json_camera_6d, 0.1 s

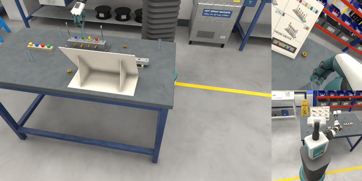R -370 -448 1261, 0 73 68, -41 62 -67, 18, tips 15 31 124, 24 64 125, 6 64 125, -10 42 56, -22 42 51. Base. Camera 1663, 1 -70 -71
{"arm": {"position": [-0.370, -0.448, 1.261], "rotation": [0.912, 0.282, -0.297, -0.410, 0.623, -0.667], "gripper": 0.018, "thumb": [0.015, 0.031, 0.124], "index": [0.024, 0.064, 0.125], "middle": [0.006, 0.064, 0.125], "ring": [-0.010, 0.042, 0.056], "little": [-0.022, 0.042, 0.051]}, "base": [0.000, 0.000, 0.000]}

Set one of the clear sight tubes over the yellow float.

{"arm": {"position": [-0.378, -0.450, 1.259], "rotation": [0.965, 0.181, -0.189, -0.262, 0.658, -0.706], "gripper": 0.004, "thumb": [0.016, 0.044, 0.120], "index": [0.023, 0.057, 0.124], "middle": [0.006, 0.059, 0.123], "ring": [-0.011, 0.042, 0.056], "little": [-0.022, 0.042, 0.051]}, "base": [0.000, 0.000, 0.000]}
